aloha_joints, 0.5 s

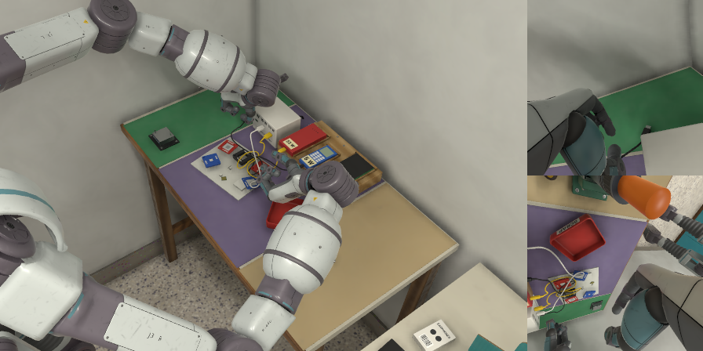R joints 46 28 -30 88 -82 89 -21, 678 -27 213, 21 97 -6, -65 10 -75, 12, tips 21 35 153, 23 81 155, 9 54 93. L joints 95 23 -120 61 -105 92 -27, 795 311 68, 7 11 -99, 31 -95 -8, 7, tips 24 -38 133, 26 -78 135, 9 -54 93. Torso joints 552. Base. Camera 87 -815 1234, 40 55 -74, 82 -58 1
[1.654, 0.400, -2.097, 1.065, -1.835, 1.614, -0.469, 0.06, 0.024, -0.038, 0.133, 0.026, -0.078, 0.135, 0.009, -0.054, 0.093, 0.804, 0.485, -0.522, 1.532, -1.424, 1.548, -0.364, 0.10, 0.021, 0.035, 0.153, 0.023, 0.081, 0.155, 0.009, 0.054, 0.093, 0.552, 0.000, 0.000, 0.000]

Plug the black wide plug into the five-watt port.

[1.580, 0.364, -2.084, 0.943, -1.834, 1.546, -0.489, 0.06, 0.024, -0.038, 0.133, 0.026, -0.077, 0.135, 0.009, -0.054, 0.093, 0.804, 0.486, -0.522, 1.532, -1.424, 1.548, -0.363, 0.10, 0.021, 0.035, 0.153, 0.023, 0.082, 0.155, 0.009, 0.054, 0.093, 0.552, 0.000, 0.000, 0.000]
